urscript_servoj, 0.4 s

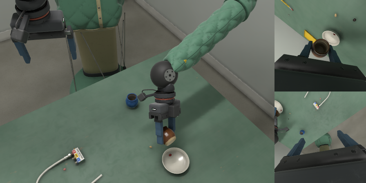R joints 117 34 -94 99 -66 98 -114, 736 -79 382, 0 0 -100, 0 -100 0, 110. L joints 108 49 -117 110 53 -54 -63, 880 233 115, 69 -4 -73, -44 77 -46, 52. Torso joints 556. Camera 1226 75 817, -61 10 -78, 14 99 2
servoj([2.0435, 0.5944, -1.6393, 1.7266, -1.1601, 1.7022, -1.9955]) # right
rq_move(0) # right
servoj([1.8917, 0.8479, -2.0454, 1.9222, 0.9175, -0.9407, -1.0986]) # left
rq_move(134) # left
set_torso([0.556])

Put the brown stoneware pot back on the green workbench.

servoj([1.8834, 0.8712, -1.9871, 1.9160, 1.2363, -0.9295, -1.1035]) # left
rq_move(157) # left
